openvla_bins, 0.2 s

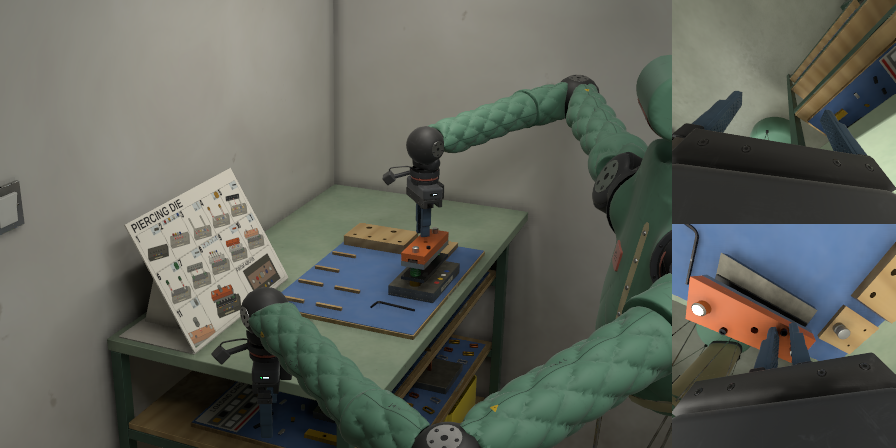R 206 14 2294, 0 94 35, -30 -34 89, 16. L -124 351 1792, 1 94 35, 0 -35 94, 110. Base. Camera 960, 0 -94 -35

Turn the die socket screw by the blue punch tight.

128 127 128 128 204 156 1 128 128 128 128 128 128 255 128 128 128
